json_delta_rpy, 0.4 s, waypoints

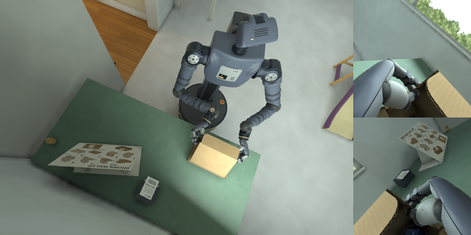R 531 -77 915, 94 23 -25, 24 -97 1, 1, tips 16 41 123, 25 56 127, 7 56 127, -10 43 56, -22 42 51. L 581 162 914, 76 -60 -25, -62 -79 -1, 1, tips 16 -39 123, 26 -55 127, 7 -54 126, -10 -43 56, -22 -42 51. Base. Camera 719 -231 1981, -29 -1 -96, -22 97 5

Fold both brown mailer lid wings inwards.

{"right": {"position": {"x": -4.9, "y": 2.8, "z": -22.8}, "rotation": {"roll": 0.5, "pitch": -0.2, "yaw": 4.1}, "grip": 0.00, "thumb": {"thumb_x": 4.2, "thumb_y": 34.0, "thumb_z": -19.1}, "index": {"index_x": -7.5, "index_y": -25.4, "index_z": -11.2}, "middle": {"middle_x": -2.2, "middle_y": -22.9, "middle_z": -13.7}, "ring": {"ring_x": -0.3, "ring_y": -0.5, "ring_z": 0.1}, "little": {"little_x": 0.4, "little_y": 0.0, "little_z": 0.0}}, "left": {"position": {"x": -4.5, "y": -0.2, "z": -21.5}, "rotation": {"roll": -0.8, "pitch": 0.1, "yaw": -3.9}, "thumb": {"thumb_x": 5.2, "thumb_y": -32.6, "thumb_z": -16.9}, "index": {"index_x": -8.6, "index_y": 24.1, "index_z": -10.9}, "middle": {"middle_x": -2.7, "middle_y": 19.1, "middle_z": -11.6}, "ring": {"ring_x": -0.3, "ring_y": 0.6, "ring_z": 0.1}, "little": {"little_x": 0.4, "little_y": 0.0, "little_z": 0.0}}}
